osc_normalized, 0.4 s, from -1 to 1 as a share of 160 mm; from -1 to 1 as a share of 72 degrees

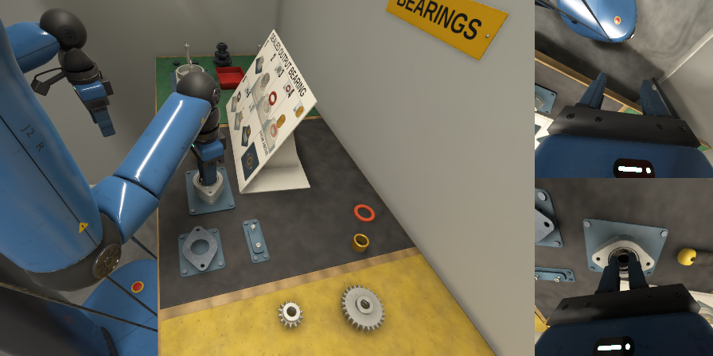R 342 -57 53, 1 0 -100, 12 99 0, 19. L 204 216 99, 0 0 -100, 0 100 0, 60. Base. Camera 119 -483 537, 50 49 -71, 76 -64 9

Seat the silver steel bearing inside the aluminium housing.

[0.001, 0.000, -0.088, 0.000, 0.000, 0.000, 0.59, 0.000, 0.000, 0.000, 0.000, 0.000, 0.000, -0.28, 0.000, 0.000, 0.000]
